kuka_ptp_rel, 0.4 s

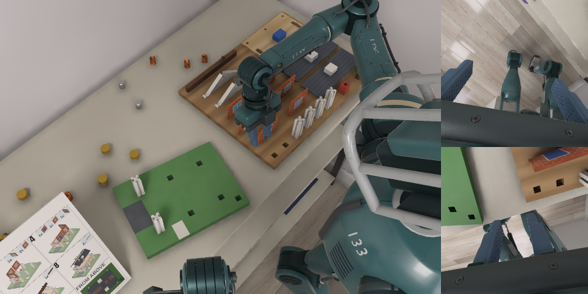R joints 110 78 -112 127 -76 86 86, 313 -290 140, -15 14 -98, -62 -78 -1, 34. L joints 102 52 -78 123 -72 103 -106, 350 187 261, 0 0 -100, 0 -100 0, 110. Torso joints 370. Base. Camera 295 368 1114, 10 -53 -84, -98 -18 0

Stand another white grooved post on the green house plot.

R: PTP_REL {A1 1.24, A2 20.64, A3 1.52, A4 4.83, A5 -4.37, A6 10.65, A7 -15.62}
